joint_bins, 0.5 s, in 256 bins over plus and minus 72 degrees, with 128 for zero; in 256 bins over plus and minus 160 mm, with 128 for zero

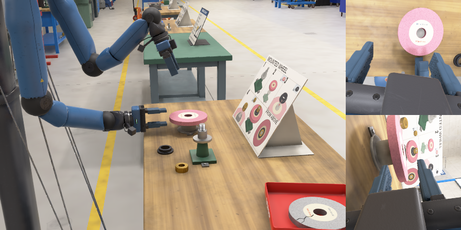R joints -48 -7 75 -112 -46 31, 484 7 63, 99 10 -1, 1 0 100, 45. L joints -15 16 117 0 -111 9, 539 92 230, 36 -10 -93, -12 -99 6, 94. Torso joints 802. Base. Camera 444 -1521 597, 5 94 -33, 100 -6 -3

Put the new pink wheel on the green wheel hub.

138 139 113 115 134 140 121 128 128 128 128 128 128 255 128 128 128 128
